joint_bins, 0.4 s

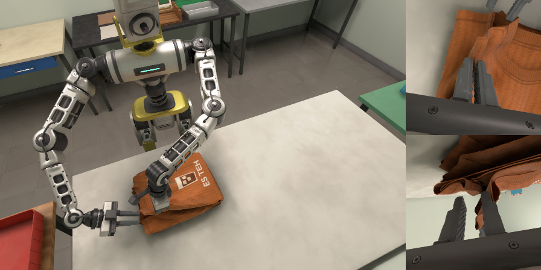R joints 58 42 -85 54 -29 62 -107, 523 -185 82, 9 88 -47, -99 11 1, 21. L joints 76 -3 -90 54 79 -68 -22, 529 -95 124, 12 -22 -97, -98 -17 -9, 5. Torso joints 483. Base. Camera 862 19 912, -61 14 -78, 27 96 -4

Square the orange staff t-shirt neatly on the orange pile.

135 129 119 112 140 141 132 49 128 128 128 128 128 128 128 5 128 128 128 128
